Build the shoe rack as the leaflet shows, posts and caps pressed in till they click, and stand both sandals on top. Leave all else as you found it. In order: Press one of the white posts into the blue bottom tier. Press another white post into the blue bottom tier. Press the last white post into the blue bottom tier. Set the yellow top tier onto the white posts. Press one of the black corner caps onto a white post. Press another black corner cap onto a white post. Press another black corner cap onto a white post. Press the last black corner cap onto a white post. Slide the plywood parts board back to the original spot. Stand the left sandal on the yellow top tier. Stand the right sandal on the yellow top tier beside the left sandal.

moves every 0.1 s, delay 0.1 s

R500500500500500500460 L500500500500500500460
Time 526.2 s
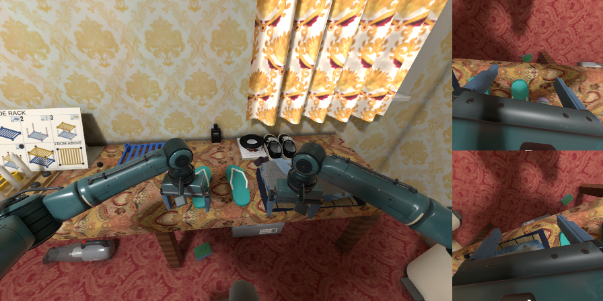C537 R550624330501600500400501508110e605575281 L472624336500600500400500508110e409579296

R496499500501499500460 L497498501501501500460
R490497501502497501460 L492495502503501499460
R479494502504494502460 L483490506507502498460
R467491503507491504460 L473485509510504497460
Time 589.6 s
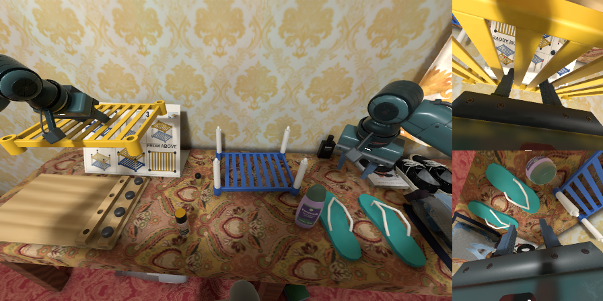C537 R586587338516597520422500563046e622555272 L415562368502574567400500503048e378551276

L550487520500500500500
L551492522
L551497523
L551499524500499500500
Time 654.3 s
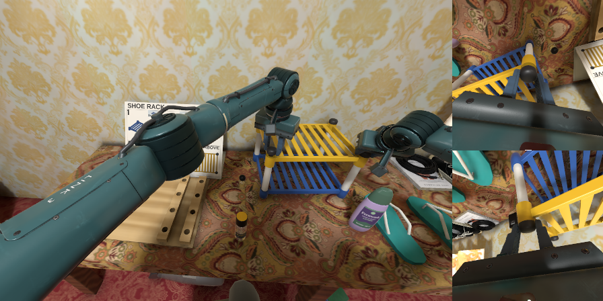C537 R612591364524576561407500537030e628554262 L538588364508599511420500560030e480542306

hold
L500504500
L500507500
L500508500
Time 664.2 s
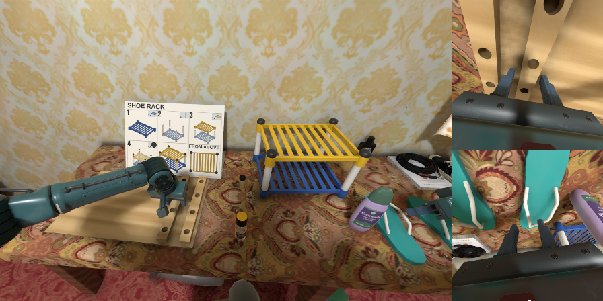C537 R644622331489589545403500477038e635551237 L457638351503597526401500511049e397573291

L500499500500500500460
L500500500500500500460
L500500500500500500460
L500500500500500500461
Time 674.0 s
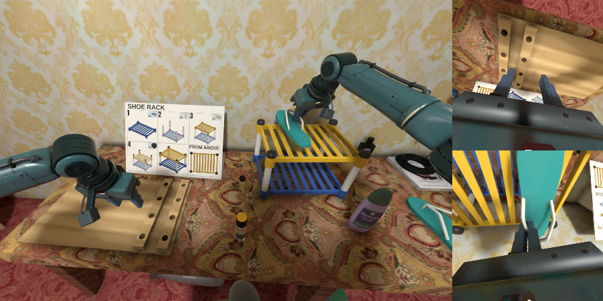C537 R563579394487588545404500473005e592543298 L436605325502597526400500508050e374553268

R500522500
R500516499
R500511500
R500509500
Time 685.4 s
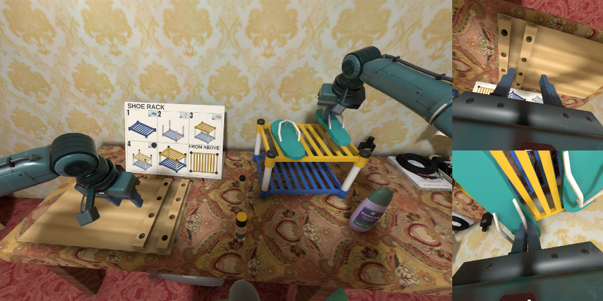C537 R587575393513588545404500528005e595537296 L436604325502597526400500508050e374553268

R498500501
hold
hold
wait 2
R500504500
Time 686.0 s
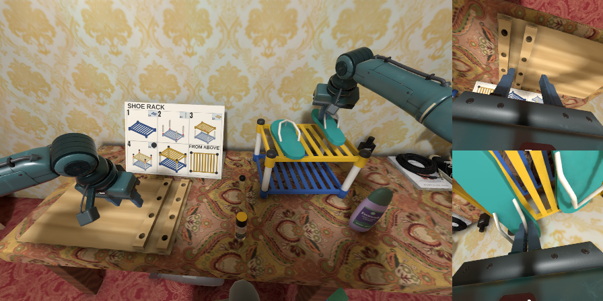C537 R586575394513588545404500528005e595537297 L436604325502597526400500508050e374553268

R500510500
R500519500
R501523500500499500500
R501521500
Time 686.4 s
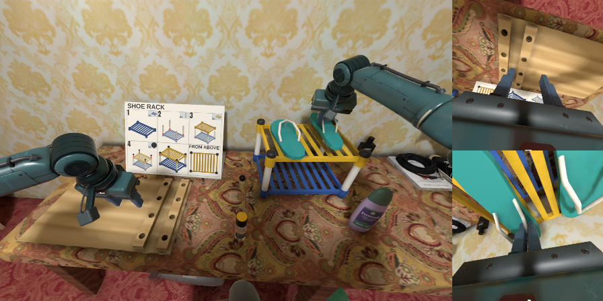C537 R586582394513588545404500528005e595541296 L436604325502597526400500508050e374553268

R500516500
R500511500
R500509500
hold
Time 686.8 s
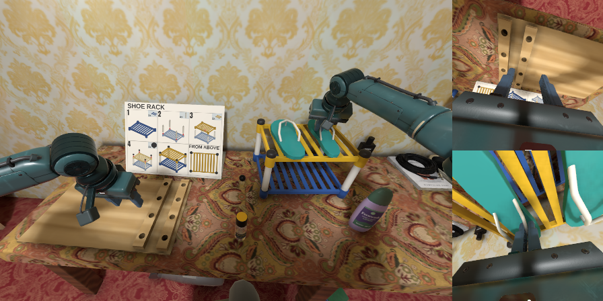C537 R586588394513588546404500527005e596544296 L436604325502597526400500508050e374553268

hold
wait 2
R500501500499500500525
hold
hold
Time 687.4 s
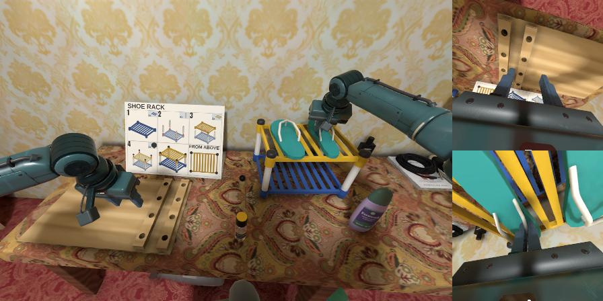C537 R586588394513588546404500527009e596544296 L436604325502597526400500508050e374553268

R500499499
hold
hold
hold
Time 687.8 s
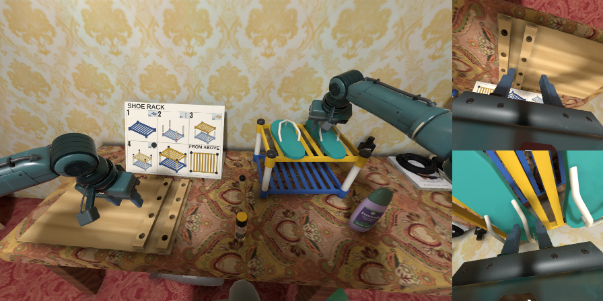C537 R586588394513588545404500527030e596544296 L436604325502597526400500508050e374553268

R500495499
R499489497
R498479494
R498470490
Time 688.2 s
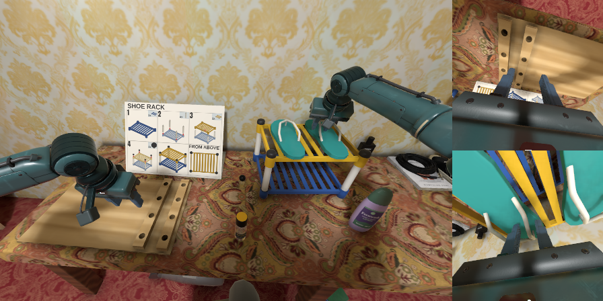C537 R586583392513588545404500527030e597542295 L436604325502597526400500508050e374553268

R501463483e515481490
R505460477
R510463471
R514468468
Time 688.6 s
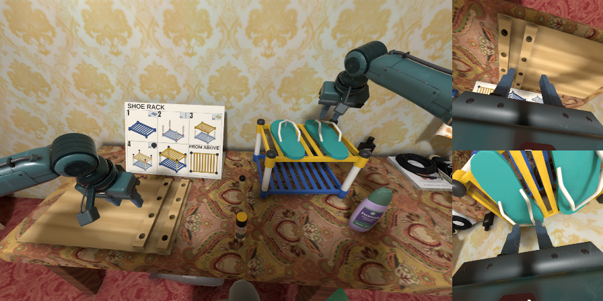C537 R588568383513588546404500527030e605535290 L436604325502597526400500508050e374553268

R515473469
R513476473
R509483481
R506490488
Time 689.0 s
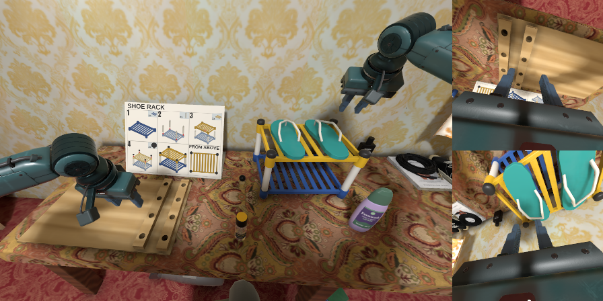C537 R593558372513588546404500527030e613532282 L436604325502597526400500508050e374553268

R503496495
hold
hold
hold
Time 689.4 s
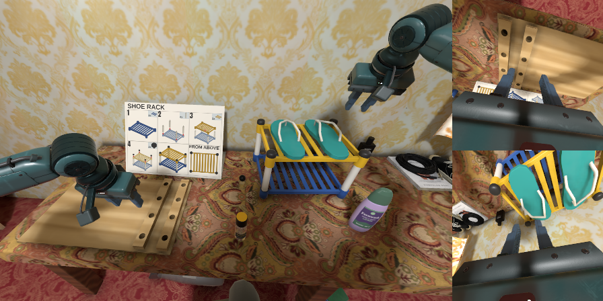C537 R594557371513588545404500527030e614532281 L436604325502597526400500508050e374553268

hold
hold
hold
hold
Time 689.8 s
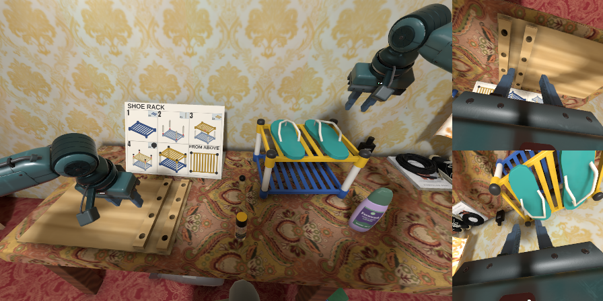C537 R594557371513588545404500527030e614532281 L436604325502597526400500508050e374553268

hold
hold
hold
hold
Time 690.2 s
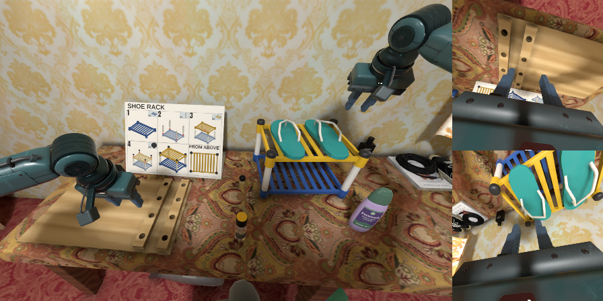C537 R594557371513588545404500527030e614532281 L436604325502597526400500508050e374553268

done
